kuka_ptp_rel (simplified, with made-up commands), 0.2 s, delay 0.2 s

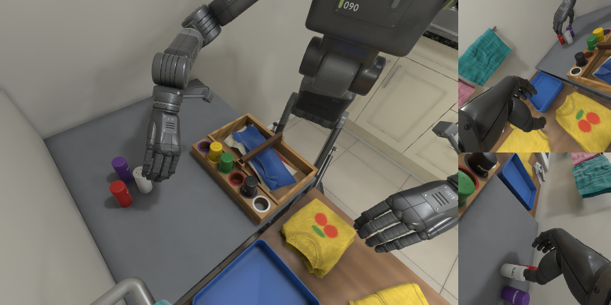R joints 35 40 -33 87 45 -54 -36, 581 -293 127, 36 -31 -88, 64 77 -1, 53, tips 15 13 124, 21 81 125, 4 81 125, -13 82 121, -27 83 109. L joints 55 54 -63 101 73 -45 -4, 510 179 193, 12 -12 -99, -69 70 -17, 55, tips 15 -12 124, 21 -82 125, 4 -82 125, -13 -83 122, -27 -85 109. Torso joints 396. Base. Camera 810 -18 608, -58 -24 -78, -47 88 8

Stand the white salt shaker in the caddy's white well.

R: PTP_REL {A1 1.05, A2 0.20, A3 0.11, A4 -4.16, A5 5.03, A6 0.49, A7 -6.15}
R: GRIP(53.1)
L: GRIP(55.5)
